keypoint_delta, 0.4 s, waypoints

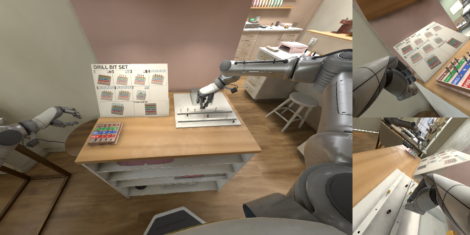R 158 458 546, -7 100 -1, -100 -7 -7, 0, tips 17 40 135, 18 56 136, 7 47 75, -11 44 66. L -518 441 423, 21 82 53, -30 57 -76, 15, tips 16 -35 134, 24 -66 136, 6 -66 135, -11 -67 131. Base. Head -14 45. Camera 517, 0 71 70, 100 0 0

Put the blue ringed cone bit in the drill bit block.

R468455489500500500500500502t501507498i501499499m500500499r500500500 L500500500502497503499502496t500501501i500500500m500500501r500499500 B500500500 E501500
